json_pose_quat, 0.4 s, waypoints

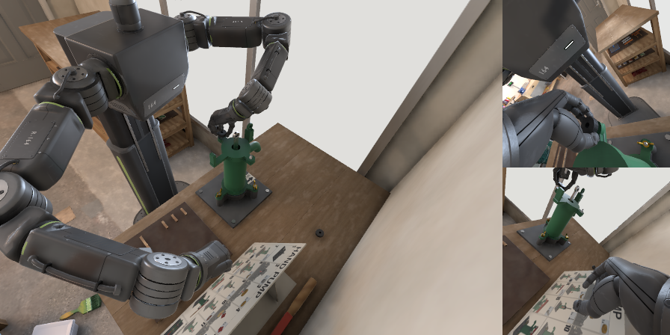R 523 -364 280, 0 0 -100, 26 97 0, 13, tips 13 21 105, 13 58 105, 5 36 62, -9 34 56, -18 32 50. L 327 11 292, -3 -1 -100, 99 17 -3, 22, tips 13 -21 104, 20 -55 105, 4 -56 105, -9 -35 47, -18 -35 42. Base. Camera 642 -498 839, -23 60 -77, 89 44 7
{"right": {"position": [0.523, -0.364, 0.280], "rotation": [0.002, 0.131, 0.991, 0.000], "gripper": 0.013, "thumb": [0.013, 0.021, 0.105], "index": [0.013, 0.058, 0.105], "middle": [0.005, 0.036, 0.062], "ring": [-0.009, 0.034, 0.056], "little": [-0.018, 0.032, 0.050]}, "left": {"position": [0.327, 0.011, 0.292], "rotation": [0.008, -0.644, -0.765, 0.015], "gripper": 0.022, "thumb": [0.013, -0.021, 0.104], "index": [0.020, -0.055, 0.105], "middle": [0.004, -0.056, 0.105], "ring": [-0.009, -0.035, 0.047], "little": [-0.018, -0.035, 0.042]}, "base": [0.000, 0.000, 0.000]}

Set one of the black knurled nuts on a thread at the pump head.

{"right": {"position": [0.522, -0.363, 0.281], "gripper": 0.012, "thumb": [0.013, 0.022, 0.104], "index": [0.012, 0.057, 0.105], "little": [-0.017, 0.032, 0.050]}, "left": {"position": [0.327, 0.012, 0.291], "rotation": [0.008, -0.645, -0.764, 0.014], "gripper": 0.029, "thumb": [0.012, -0.017, 0.104], "index": [0.020, -0.059, 0.105], "middle": [0.005, -0.060, 0.106], "ring": [-0.008, -0.035, 0.047], "little": [-0.018, -0.035, 0.043]}}
